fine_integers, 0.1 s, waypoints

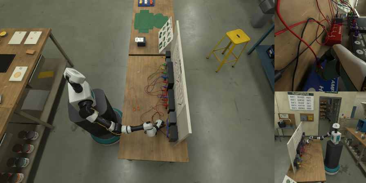R 663 -406 57, 71 -23 -66, 31 95 0, 2, tips 16 35 124, 16 60 125, 7 45 63, -10 42 56, -22 41 51. Base. Camera 360 -733 1562, 9 46 -88, 96 -29 -5
66331,-40646,5655,3558,22719,-1664,248,1586,3493,12385,1586,5972,12537,674,4510,6290,-1005,4236,5615,-2171,4145,5111,0,0,0

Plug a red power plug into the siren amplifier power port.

67097,-40878,5655,3495,22663,-1573,0,2006,6825,10742,2253,2644,10694,671,4512,6307,-960,4116,5710,-2133,4144,5112,2,0,0
